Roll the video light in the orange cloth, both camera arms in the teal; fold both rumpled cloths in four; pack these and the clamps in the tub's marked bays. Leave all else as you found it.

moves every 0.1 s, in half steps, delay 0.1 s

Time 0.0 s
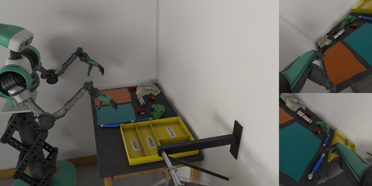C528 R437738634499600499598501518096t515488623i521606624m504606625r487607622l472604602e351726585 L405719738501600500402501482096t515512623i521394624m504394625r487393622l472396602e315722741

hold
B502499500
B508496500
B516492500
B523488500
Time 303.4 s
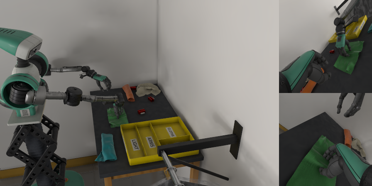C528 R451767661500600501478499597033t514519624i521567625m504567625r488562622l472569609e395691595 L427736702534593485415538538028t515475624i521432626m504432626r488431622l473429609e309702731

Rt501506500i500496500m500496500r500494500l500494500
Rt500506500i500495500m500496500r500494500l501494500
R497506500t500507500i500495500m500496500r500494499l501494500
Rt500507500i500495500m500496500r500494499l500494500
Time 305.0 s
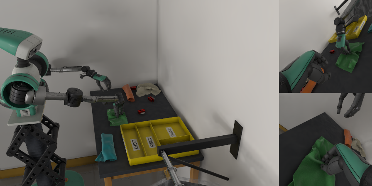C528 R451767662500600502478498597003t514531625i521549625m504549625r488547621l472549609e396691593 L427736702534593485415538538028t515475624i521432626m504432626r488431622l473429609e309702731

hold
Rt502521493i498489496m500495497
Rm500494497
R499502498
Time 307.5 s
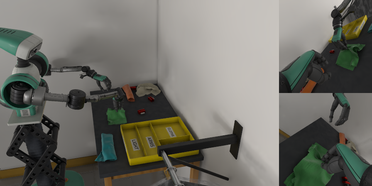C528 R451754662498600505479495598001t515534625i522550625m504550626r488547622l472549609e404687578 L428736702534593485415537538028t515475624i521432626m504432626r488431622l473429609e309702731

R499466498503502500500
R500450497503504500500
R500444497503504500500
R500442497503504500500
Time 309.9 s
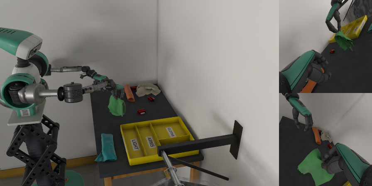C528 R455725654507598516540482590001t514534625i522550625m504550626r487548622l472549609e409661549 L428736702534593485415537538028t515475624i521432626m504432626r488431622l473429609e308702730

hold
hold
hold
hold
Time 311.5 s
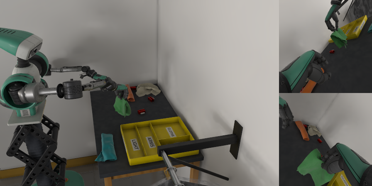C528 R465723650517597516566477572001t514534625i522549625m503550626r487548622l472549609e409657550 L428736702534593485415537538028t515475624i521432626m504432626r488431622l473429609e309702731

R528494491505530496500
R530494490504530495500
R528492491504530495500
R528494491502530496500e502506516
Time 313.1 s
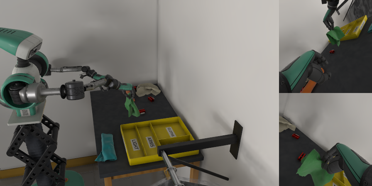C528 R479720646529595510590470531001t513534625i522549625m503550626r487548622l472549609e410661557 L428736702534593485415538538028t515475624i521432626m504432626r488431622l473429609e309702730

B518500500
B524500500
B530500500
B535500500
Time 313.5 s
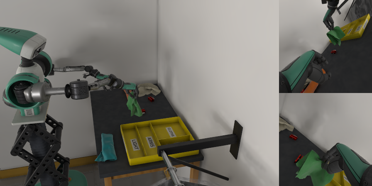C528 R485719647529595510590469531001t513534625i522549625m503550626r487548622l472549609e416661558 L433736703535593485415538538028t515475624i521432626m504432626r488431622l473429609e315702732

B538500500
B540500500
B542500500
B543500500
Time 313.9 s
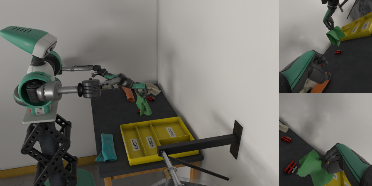C528 R502720650529595510590470531001t513534625i522549625m503550626r487548622l472549609e431661561 L451736706534593485415537538028t515475624i521432626m504432626r488431622l473429609e330702734

B542500500
B540500499
B538500499
B534500500
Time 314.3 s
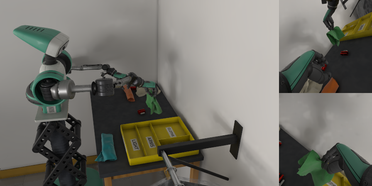C528 R520720653529595510590470531001t513534625i522549625m503550626r487548622l472549609e447661564 L468736709534593485415537538028t515475624i521432626m504432626r488431622l473429609e346702738

B529500501
B524500500
B518500500
B512500500
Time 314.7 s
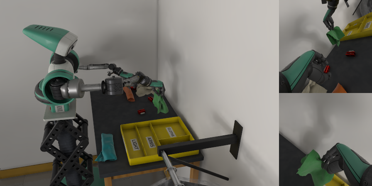C528 R531720655529595510590470531001t513534625i522549625m503550626r487548622l472549609e460661566 L479736712534593485415537538028t515475624i521432626m504432626r488431622l473429609e359702740

hold
hold
hold
hold
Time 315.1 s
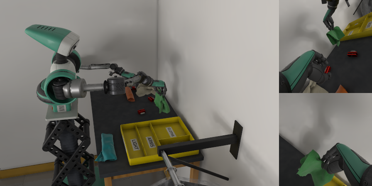C528 R533720655529595510590470531001t513534625i522549625m503550626r487548622l472549609e463661566 L481736712534593485415537538028t515475624i521432626m504432626r488431622l473429609e362702740

hold
hold
hold
hold
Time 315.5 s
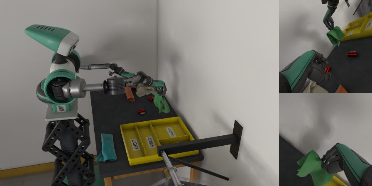C528 R533720655529595510590470531001t513534625i522549625m503550626r487548622l472549609e463661566 L481736712534593485415537538028t515475624i521432626m504432626r488431622l473429609e361702740

hold
hold
hold
hold
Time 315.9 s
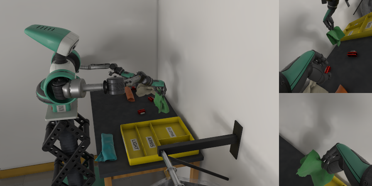C528 R532720655529595510590470531001t513534625i522549625m503550626r487548622l472549609e463661566 L481736712534593485415537538028t515475624i521432626m504432626r488431622l473429609e362702740

hold
hold
hold
hold
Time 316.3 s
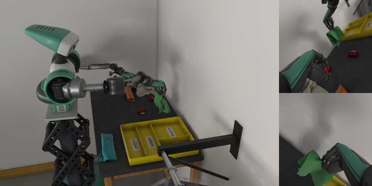C528 R532720655529595510590470531001t513534625i522549625m503550626r487548622l472549609e463661566 L481736712534593485415537538028t515475624i521432626m504432626r488431622l473429609e362702740

hold
hold
hold
hold
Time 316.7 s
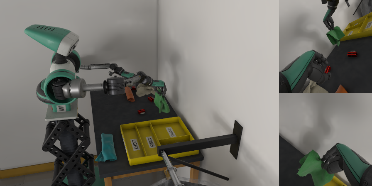C528 R532720655529595510590470531001t513534625i522549625m503550626r487548622l472549609e463661566 L481736712534593485415537538028t515475624i521432626m504432626r488431622l473429609e362702740

hold
hold
hold
hold
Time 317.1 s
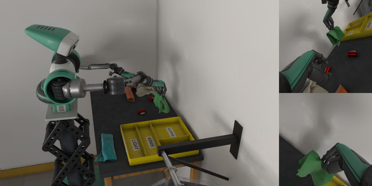C528 R532720655529595510590470531001t513534625i522549625m503550626r487548622l472549609e463661566 L481736712534593485415537538028t515475624i521432626m504432626r488431622l473429609e362702740

hold
hold
hold
hold
hold
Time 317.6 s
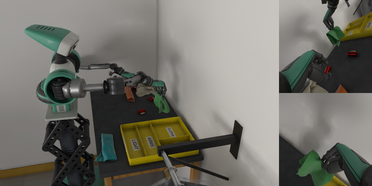C528 R532720655529595510590470531001t513534625i522549625m503550626r487548622l472549609e463661566 L481736712534593485415537538028t515475624i521432626m504432626r488431622l473429609e362702740

R482500496500500503500
R462500493498500504500
R447502490498502507500
R443506488496502508500
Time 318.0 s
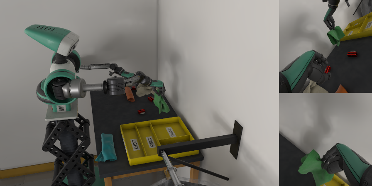C528 R529720655527596510591471531001t513534625i522549625m503550626r487548622l472549609e463661565 L481736712534593485415537538028t515475624i521432626m504432626r488431622l473429609e362702740

R446510488497502510500e498490484
R453514490497502510500
R462516493496502511500t504522492
R471520494496502511500
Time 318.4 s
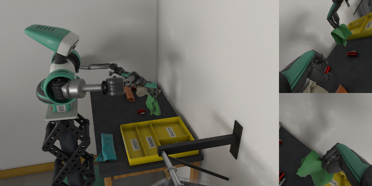C528 R518722653522597508593477530001t513534625i522549625m503550626r487548622l472549609e462659561 L481736712534593485415537538028t515475624i521432626m504432626r488431622l473429609e362702740

R482520496497502510500
R488522497497502510500
R497524500498502507500
R506528501498502504500
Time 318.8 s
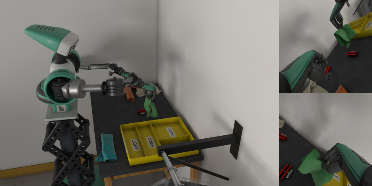C528 R513726652515599505594484529001t513534625i522549625m503550626r487548622l472549609e462660561 L481736712534593485415537538028t515475624i521432626m504432626r488431622l473429609e362702740

R515534504
R524538505500502500500
R526538505500502500500e501518522
R526534505e501516522
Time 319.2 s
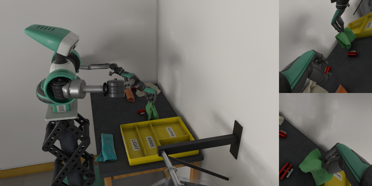C528 R516733652513599504595486528001t513534625i522549625m503550626r487548622l472549609e463664564 L481736712534593485415537538028t515475624i521432626m504432626r488431622l473429609e362702740

R526532505e500516520
R526534505
R528530507
R528532507
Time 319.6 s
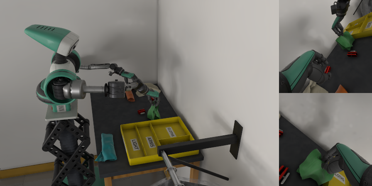C528 R522740653513599504595486528001t513534625i522549625m503550626r487548622l472549609e463668569 L481736712534593485415537538028t515475624i521432626m504432626r488431622l473429609e362702740

R530530507
R529530506
R529530506
R528530507500500497500
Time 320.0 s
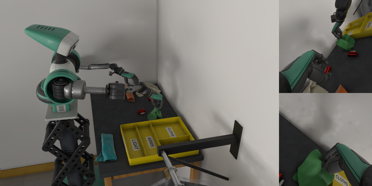C528 R527747655513599504595486528001t513534625i522549625m503550626r487548622l472549609e462673573 L481736712534593485415537538028t515475624i521432626m504432626r488431622l473429609e362702740

R528530507
R528530507
R528530507502500499500
R528530507502500496500
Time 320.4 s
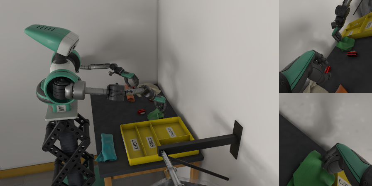C528 R533753656514599504595486528001t513534625i522549625m503550626r487548622l472549609e461678579 L481736712534593485415537538028t515475624i521432626m504432626r488431622l473429609e362702740

R529530506
R529528506
R529526506500500497500
R526524508
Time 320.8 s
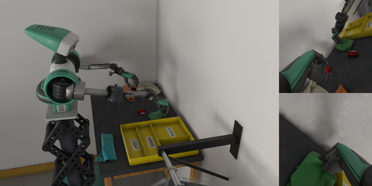C528 R539759657515599504595484528001t513534625i522549625m503550626r487548622l472549609e458684587 L481736712534593485415537538028t515475624i521432626m504432626r488431622l473429609e362702740

R522518506502500496500
R515512504
R510508500500502497500
hold
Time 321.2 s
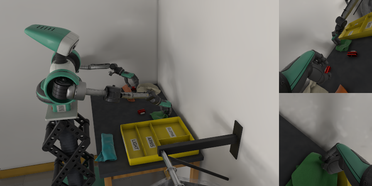C528 R544763658516599505595483528001t513534625i522549625m503550626r487548622l472549609e453689596 L481736712534593485415537538028t515475624i521432626m504432626r488431622l473429609e362702740

hold
hold
Rt504521493
Rt503514495i498496498m501500498r499505500l499506501
R499498498t503500499i499510501m500512500r500511500l498514502
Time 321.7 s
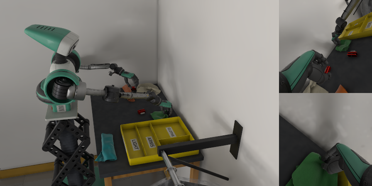C528 R544764658517598505595482527001t513534625i522549625m503550626r487548622l472549609e452690598 L481736712534593485415537538028t515475624i521432626m504432626r488431622l473429609e362702740

Rt502490499i500519501m500517499r500521500l500520501
Rt502487501i500519500m500514499r500516500
Ri500513499m500510499r501510500
Ri500505499m500505500r500505500l501505499
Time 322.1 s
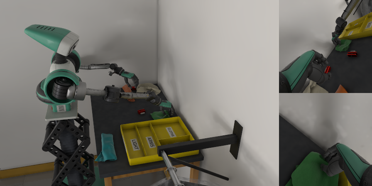C528 R544764658517598505595482527024t515527624i521566626m504566625r487566622l471568610e452690597 L481736712534593485415537538028t515475624i521432626m504432626r488431622l473429609e362702740

Rt500499500i500501500
hold
hold
hold
hold
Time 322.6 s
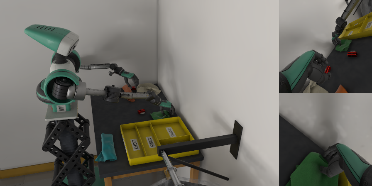C528 R544764658517598505595482527032t515523624i521571626m504571625r487571622l472573609e452690597 L481736712534593485415537538028t515475624i521432626m504432626r488431622l473429609e362702740

Re499508498
R500498500
hold
hold
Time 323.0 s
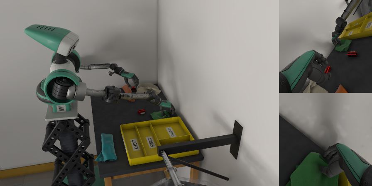C528 R544764658517598505595482527032t515523624i521571626m504571625r487571622l472573609e452690597 L481736712534593485415537538028t515475624i521432626m504432626r488431622l473429609e362702740

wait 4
R498484501500496500500e511498474
R496468501500492500500
R494454499502490499500
R488452501500486497500
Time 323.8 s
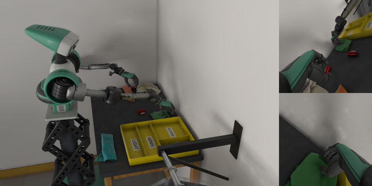C528 R544761658517598505594482529032t515523624i521571626m504571625r487571622l472573609e454690593 L481736712534593485415537538028t515475624i521432626m504432626r488431622l473429609e362702740

R485452506502482496500
R483454510502480496500
R479458516503478498500
R476462518502478499500
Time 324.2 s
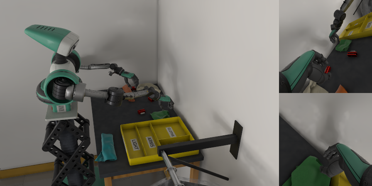C528 R541751660519598508589479540032t515523624i521571626m504571625r487571622l472573609e459685582 L481736712534593485415537538028t515475624i521432626m504432626r488431622l473429609e362702740

R472466523502478499500
R471470524502478496500
R475478524503482498500
R482484516502488499500e504486495
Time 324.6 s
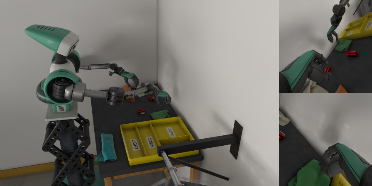C528 R536744664519597512582477553032t515523624i521571626m504571625r487571622l472573609e460683577 L481736712534593485415537538028t515475624i521432626m504432626r488431622l473429609e362702740

R490492510500494500500
hold
hold
hold
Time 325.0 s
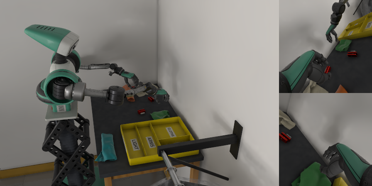C528 R534742667519597514578476557032t515523624i521571626m504571625r487571622l472573609e461681576 L481736712534593485415537538028t515475624i521432626m504432626r488431622l473429609e362702740

hold
R495494496502496499500t500498500i500502500m500502500r500502500l500502500 L502500503501492502500t500504500i500495500m500495500r500495500l500496500
R488490491503494498500 L504500509501484504500
R482484486505492496500i500501500 L508500514499476506500
R478482484505492494500 L508500517500470507500
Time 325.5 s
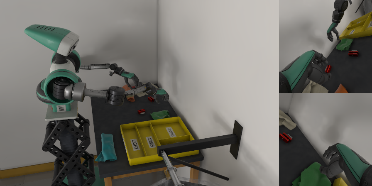C528 R533741666520597515577475559035t515522624i521572626m504572625r487573622l472574609e461681574 L481736713534593487413536533034t515478624i521428626m504428626r488428622l473426609e362702740

R478480484505490494500 L509504518500468507500l500499500
R478480484506490495500 L510504520500466507500
R480480483506490495500 L511506522500466507500
R480482483506490495500 L511506522500466507500
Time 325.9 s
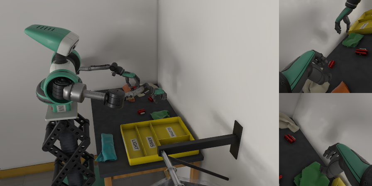C528 R528738663523595520572470562036t515522624i521572626m504572625r487573622l472575609e461680565 L483737717531595494406532514037t515479624i521427626m504427626r488426622l473425609e363706738

R478484481506490495500 L510508520500468507500
R478486481505490494500 L510508520500468507500
R480486483505490494500 L510510520502466509500
R480486483506490495500 L511510522502466509500
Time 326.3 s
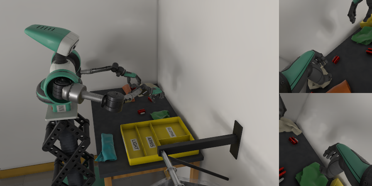C528 R524734660525593526566464566036t515522624i521572626m504572625r487573622l472575609e460680556 L485739721527596500404527492037t515479624i521427626m504427626r488426622l473425609e366712734

R480488483508490494500 L511510522500468507500
R481490482506490495500 L511510522500468507500
R481490482506490495500 L511512522499468508500
R481488482506490495500 L511512522496468508500
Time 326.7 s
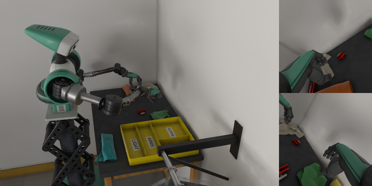C528 R520732657528591532560458568036t515521624i521572626m504572625r487573622l472575609e458681549 L487741726521598506407521469037t515479624i521427626m504427626r488426622l473425609e372717729

R481490482506490495500 L511518524495468506500
R483490480506490495500 L511518524495468506500
R483490480508492497500 L511522524495468506500
R484490479508492497500 L511522524496468505500
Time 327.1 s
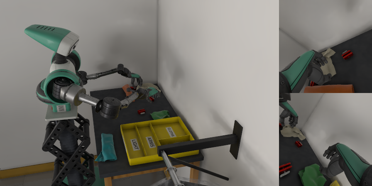C528 R517729653528588537553453570036t515522624i521572626m504572625r487573622l472575609e456681542 L490744731514599506416515449037t515479624i521427626m504427626r488426622l473425609e379720725

R484492479506490498500 L511524524496466505500
R484494479505490496500 L511526524495466506500
R484494479506490495500 L512528526495468506500
R484494479506490495500 L510530527495470506500
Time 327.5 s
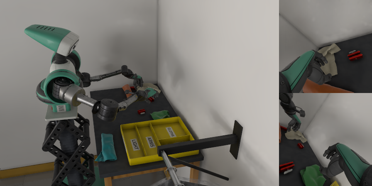C528 R514727649528586543547449571036t515521624i521572626m504572625r487573622l472575609e453681536 L492749736509599505429510430037t515479624i521427626m504427626r488426622l473425609e387722720

R486494481508492497500 L509528526496470505500
R487496482506492498500 L508526521496472505500
R489498486503494498500 L508520517498478504500
R494498489503496498500 L505514514498484504500
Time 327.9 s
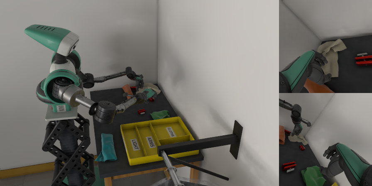C528 R511726645528583549542444572036t515521624i521572626m504572625r487573622l472575609e450680532 L494755741503600503445505416037t515479624i521427626m504427626r488426622l473425609e394722716

R496498495 L503508508
hold
hold
hold
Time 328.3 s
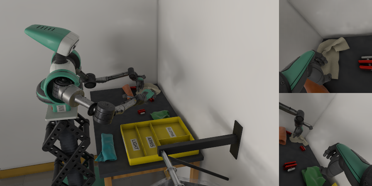C528 R510726644528582550540442572036t515521624i521572626m504572625r487573622l472575609e449680530 L495757743501600502451503413037t515479624i521427626m504427626r488426622l473425609e397721715

L501512502500496500500
L502524503500492500500
L503532500500492500500
L503532500500492500500
L501532502500492500500
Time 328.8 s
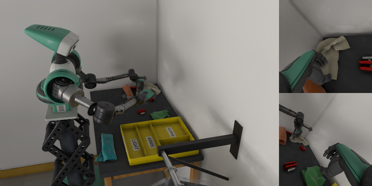C528 R510726644528582550540443572036t515521624i521572626m504572625r487573622l472575609e449680530 L495761744501600502455503411037t515479624i521427626m504427626r488426622l473425609e398722714

L501530502500492500500
L501518502
L503508500500498500500
L500500500
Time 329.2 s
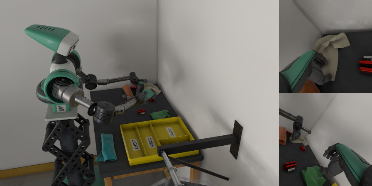C528 R510726644528582550540443572036t515521624i521572626m504572625r487573622l472575609e450680530 L495767744501600502459503409037t515479624i521427626m504427626r488426622l473425609e399722712

hold
hold
L500500500
L500502500
L500504500
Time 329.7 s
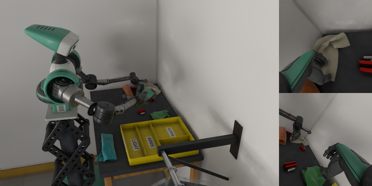C528 R510726644528582550540443572036t515521624i521572626m504572625r487573622l472575609e450680530 L495767744501600502460503409037t515479624i521427626m504427626r488426622l473425609e399722712

L500506500
L500508500
L500508500
hold
